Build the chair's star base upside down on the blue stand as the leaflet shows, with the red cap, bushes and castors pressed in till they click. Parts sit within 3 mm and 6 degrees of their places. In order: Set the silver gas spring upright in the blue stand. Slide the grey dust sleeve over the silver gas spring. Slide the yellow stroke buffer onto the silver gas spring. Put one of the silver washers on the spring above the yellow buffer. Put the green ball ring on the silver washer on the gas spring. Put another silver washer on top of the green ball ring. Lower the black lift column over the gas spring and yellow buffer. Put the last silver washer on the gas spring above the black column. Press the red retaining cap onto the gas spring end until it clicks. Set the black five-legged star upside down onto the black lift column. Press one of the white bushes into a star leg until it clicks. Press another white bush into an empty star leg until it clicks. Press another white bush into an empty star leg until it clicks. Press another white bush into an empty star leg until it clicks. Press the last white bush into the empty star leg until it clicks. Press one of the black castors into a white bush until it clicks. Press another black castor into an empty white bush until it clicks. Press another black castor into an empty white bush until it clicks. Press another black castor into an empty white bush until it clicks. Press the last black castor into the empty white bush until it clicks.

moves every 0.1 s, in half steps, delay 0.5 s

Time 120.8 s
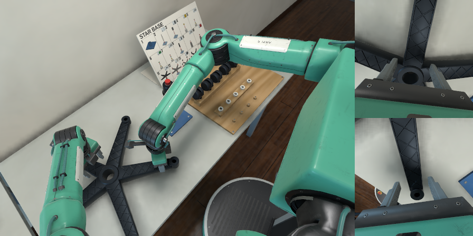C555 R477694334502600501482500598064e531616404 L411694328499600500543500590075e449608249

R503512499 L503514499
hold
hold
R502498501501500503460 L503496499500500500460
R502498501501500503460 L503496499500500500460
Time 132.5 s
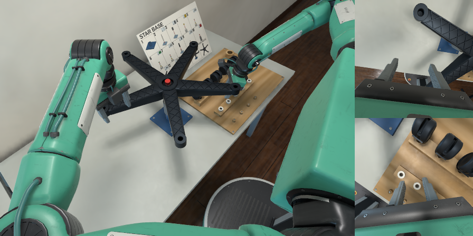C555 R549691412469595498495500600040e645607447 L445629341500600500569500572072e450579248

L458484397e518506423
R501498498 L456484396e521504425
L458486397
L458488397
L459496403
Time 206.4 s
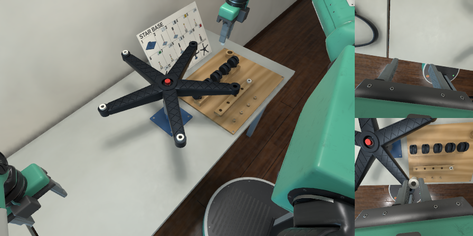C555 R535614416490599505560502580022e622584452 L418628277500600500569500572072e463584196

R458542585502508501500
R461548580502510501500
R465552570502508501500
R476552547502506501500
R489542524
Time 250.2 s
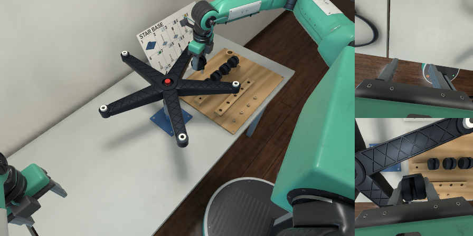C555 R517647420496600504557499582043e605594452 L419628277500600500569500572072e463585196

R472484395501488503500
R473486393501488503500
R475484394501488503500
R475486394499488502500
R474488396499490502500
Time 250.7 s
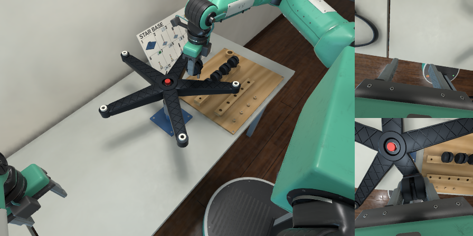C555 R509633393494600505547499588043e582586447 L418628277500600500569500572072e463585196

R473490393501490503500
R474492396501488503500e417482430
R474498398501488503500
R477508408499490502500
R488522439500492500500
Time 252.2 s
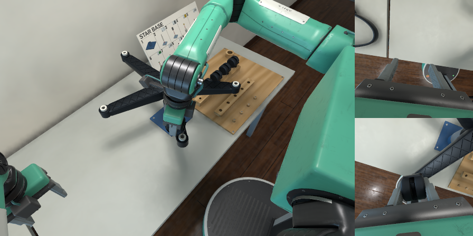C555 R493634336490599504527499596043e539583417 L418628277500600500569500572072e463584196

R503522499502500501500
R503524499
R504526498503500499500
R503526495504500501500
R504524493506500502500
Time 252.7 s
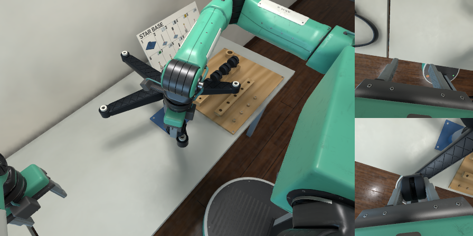C555 R493637336490599504527499596043e539585417 L418628276500600500569500572072e463584196

R506524492508500503500
R504526493508500503500
R502534497
R502540501503500502500
R502532504
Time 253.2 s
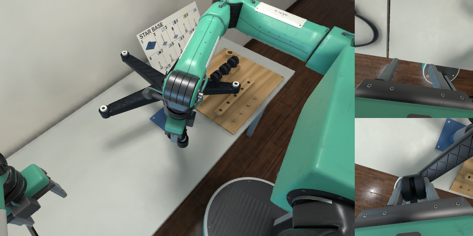C555 R493644335490599507527496596043e538588416 L418628277500600500569500572072e463584196

hold
hold
hold
R502502508494502501500
R501480510490502501500
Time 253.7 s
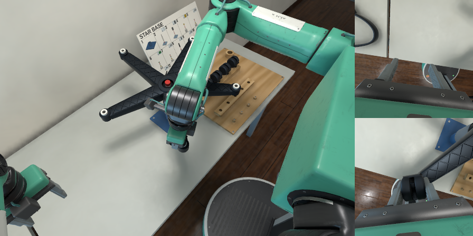C555 R494650333490599512527491596043e535589412 L419628276500600500569500572072e463584196

R500468514486502500500
R501460517481500499500
R501456520482500498500
R499456519485500497500
R500460514487500498500
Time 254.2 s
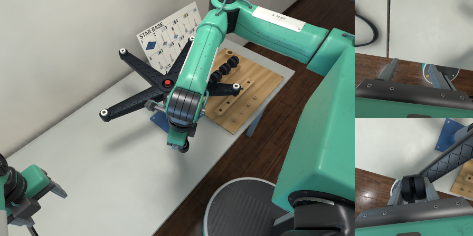C555 R494649334490599511526492596043e536589413 L418628276500600500569500572072e463584196

R501472510493500500500
R501484506
R502492504
R503492502502500501500
hold
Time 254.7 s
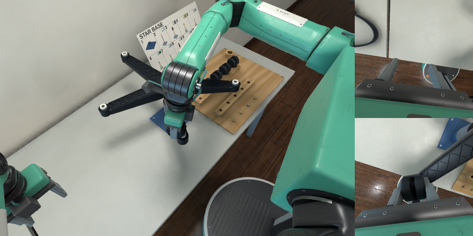C555 R493640338492600496527506596043e543589421 L418628277500600500569500572072e463584196

hold
R501508496509502501500
R499524490513502502500
R501530488516502501500
R502526489515502503513
R502514494509500501500
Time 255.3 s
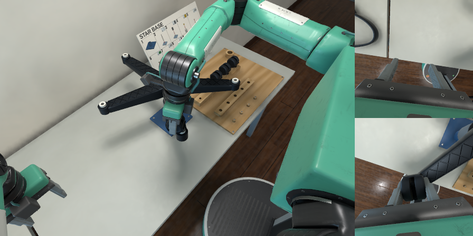C555 R493638339492599493527509596043e544589422 L418628276500600500569500572072e463584196

hold
hold
R504496501
R503472499
R503446499
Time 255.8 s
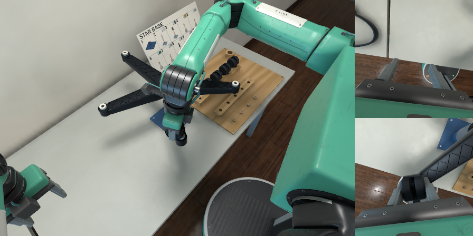C555 R492643337490600502529501596051e539589418 L418628276500600500569500572072e463584196

R505428503502502501500
R510426514502504501505
R519444544502506504500
R529468575503508507500
R538490595504510508500
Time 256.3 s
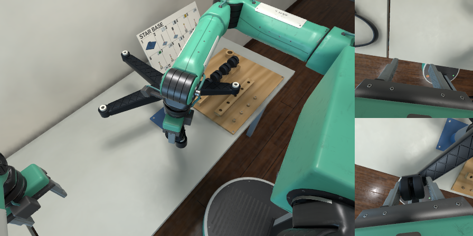C555 R492642336491599504528499596056e539588417 L418628277500600500569500572072e463584196

R540504602504510508500e580500568
R540512599504510508500
R540516599504510508500
R540518599506510506500
R539518600506510506500
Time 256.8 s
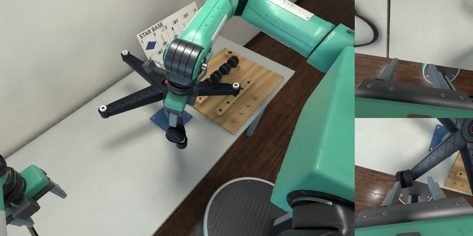C555 R496627347487599506533498594061e550580427 L418628276500600500569500572072e463584196

R539518600504510508500
R540518602504510508500
R541520600504510508500
R540518599504510508500e604514524
R539518600504512508500
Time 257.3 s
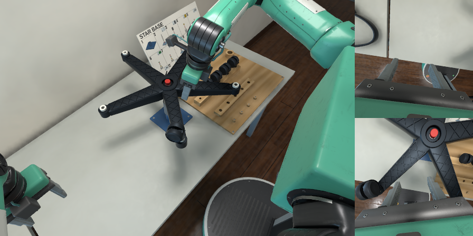C555 R506631374481598512542497591061e574583443 L418628276500600500569500572072e463584196

R539518600506512506500
R538522598506510506500
R538528598506510509500
R535538591506510509500
R534550585504510508500e578518495
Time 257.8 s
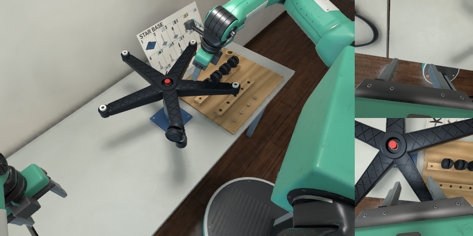C555 R516636401476595518550497586061e603589452 L418628277500600500569500572072e463585196

R529566572504510508500e560516492
R524580562504510508500
R518592546504510508500
R512598532506512509500
R507602519506512509500
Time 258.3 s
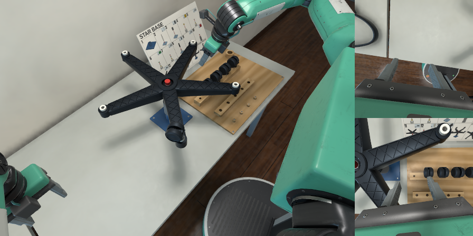C555 R526645426472593524559497581061e628595452 L419628277500600500569500572072e463585196

R503598509504510508500
R502580501504506505500
R501554498502504504500
R501526498
R503506499
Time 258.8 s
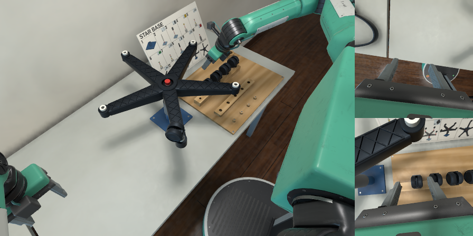C555 R531665439468590531566497575061e635600450 L419628277500600500569500572072e463585196

hold
hold
hold
hold
hold
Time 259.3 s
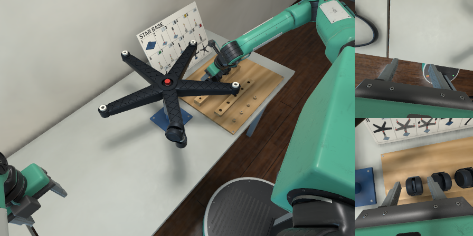C555 R531684441466587535570498572061e633606450 L419628277500600500569500572072e463585196

R500498500
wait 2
R501498498
hold
R502512497
R501536496
R499554494498500499500e477516502
R501562496e477516502
R501552498
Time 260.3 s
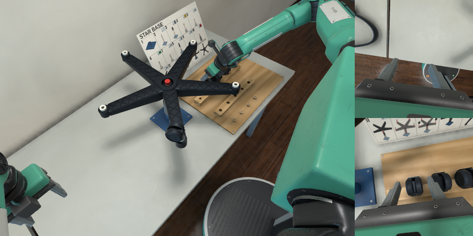C555 R531684441466587535570498572061e633606450 L419628277500600500569500572072e463585196

R504538498
R503518499
hold
R501500498
R501498498499500502460
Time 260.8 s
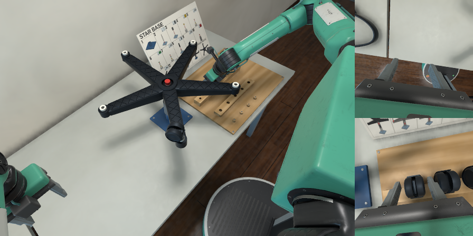C555 R530695440467588534570498572061e628610451 L418628277500600500569500572072e463584196

R501498498499500502460
R503498499500500500460
R501498498500500500490
R501498498500500500490
R501498498500500500490
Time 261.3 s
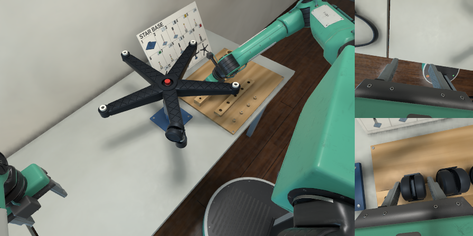C555 R531699440467588534570499572061e628612450 L419628277500600500569500572072e463584196

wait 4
R503486499
R503472499
R503460499
R501452498
R501444498
R501434498502500501500
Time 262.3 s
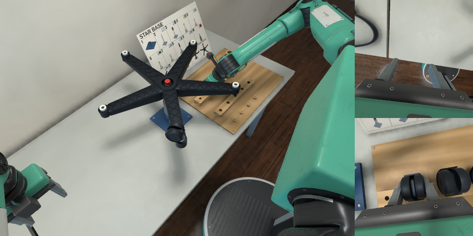C555 R530699440466588534570499572043e628611450 L419628277500600500569500572072e463584196

R503416499
R502400501
R500392500
R498394499e509468501
R490392501502500501500e496466502
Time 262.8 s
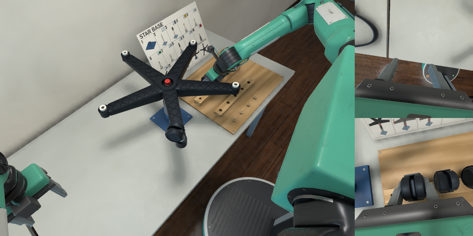C555 R531687440466588534570499572043e632607450 L419628277500600500569500572072e463584196

R480396501
R463402502
R447412503
R428424507502500501500
R418440508
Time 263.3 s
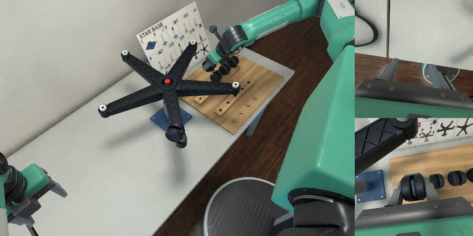C555 R530664440466588534570499572043e636600450 L419628277500600500569500572072e463584196

R405454509e406478504
R402470509
R398478509
R396484508502500504500
R395486509
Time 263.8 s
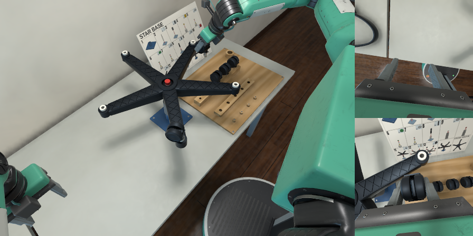C555 R519640441466587535570499572043e625594452 L419628277500600500569500572072e463584196

R397486510
R397486510
R398488509
R397488510
R397488510503500502500
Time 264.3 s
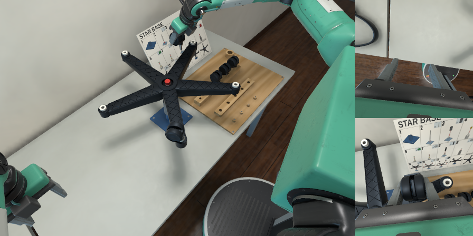C555 R489632444465587535570499572043e595590450 L418628277500600500569500572072e463584196

R398490512
R397494510
R404502510
R414512510
R444522508502500504500
